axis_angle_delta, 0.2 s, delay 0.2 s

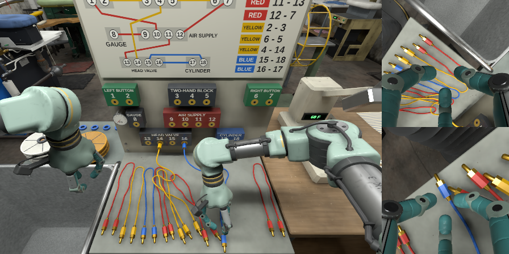R 349 -90 935, -44 -18 -88, 81 34 -47, 26, tips 0 -21 147, 18 10 146, -19 11 146. L 404 289 1099, 4 13 -99, 34 93 14, 27, tips 0 21 147, 19 -11 147, -19 -11 146. Base. Head 0 40. Camera 112 2 1531, 76 0 -65, 0 -100 0

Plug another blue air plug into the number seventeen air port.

right position: -2.3 -1.2 -2.5; rotation: -0.41 0.91 -0.10 7.3; gripper: 2.7; thumb: 0.0 0.0 0.0; index: 0.0 0.0 0.0; middle: 0.0 0.0 0.0
left position: 0.0 0.0 0.0; gripper: 2.8; thumb: 0.0 0.1 0.0; index: 0.0 -0.1 0.0; middle: 0.0 0.0 0.0
base: 0.0 0.0 0.0
